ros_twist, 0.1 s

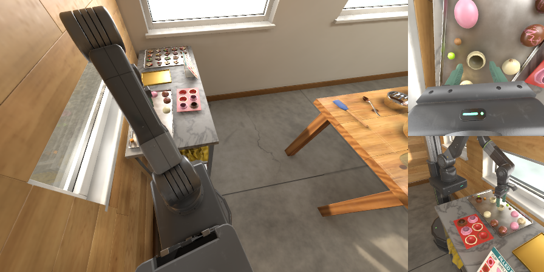R 633 65 64, 0 0 -100, 16 -99 0, 62. Base. Camera -101 -26 692, 52 -21 -83, -37 -93 0

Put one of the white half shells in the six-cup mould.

twist: {linear: {x: 0.002, y: -0.004, z: -0.023}, angular: {x: 0.00, y: 0.00, z: 0.00}}
gripper: {position: 0.062}
cmd_vel: {linear: {x: 0.000, y: 0.000}, angular: {z: 0.00}}
